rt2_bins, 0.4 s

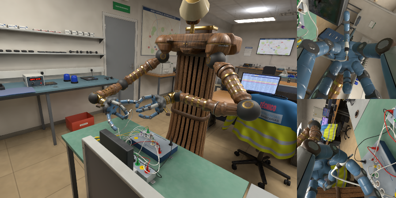R 667 -15 276, -25 95 -19, -40 -28 -88, 4, tips 0 -11 163, 116 0 176, 0 12 163, -116 0 177. L 596 18 296, 88 -38 -28, 46 82 34, 38, tips 0 29 179, 29 0 179, 0 -29 179, -29 0 178. Base. Camera 1219 665 661, -70 -65 -30, -69 72 5

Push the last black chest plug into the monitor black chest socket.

0 128 128 128 128 128 128 255 128 128 128 128 128 128 128 128 128 128 128 128 129 120 130 129 130 130 206 128 128 128 128 128 128 128 128 128 128 128 128 128 128 128
